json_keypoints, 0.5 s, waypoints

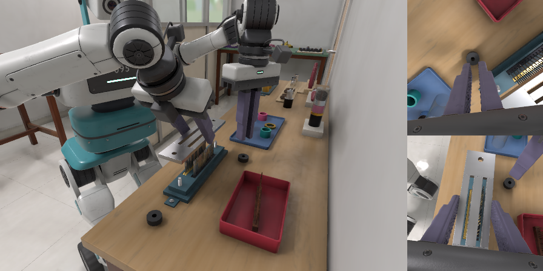R 488 -5 104, -20 58 -79, 94 33 0, 51. L 532 113 81, 0 -2 -100, -22 -98 2, 12. Base. Camera 813 -307 326, -63 63 -45, 70 72 2
{"right": {"points": [512.2, -74.7, 198.9, 454.2, -17.0, 104.2, 521.5, 6.4, 104.1]}, "left": {"points": [531.1, 114.7, 201.2, 528.1, 96.9, 81.5, 535.0, 128.4, 81.0]}, "base": [0.0, 0.0, 0.000]}

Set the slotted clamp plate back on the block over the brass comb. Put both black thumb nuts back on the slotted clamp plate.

{"right": {"points": [512.0, -64.8, 178.5, 458.9, -5.0, 83.9, 516.9, 15.0, 83.9]}, "left": {"points": [533.7, 115.6, 199.1, 531.0, 99.7, 79.1, 537.1, 131.4, 79.1]}}
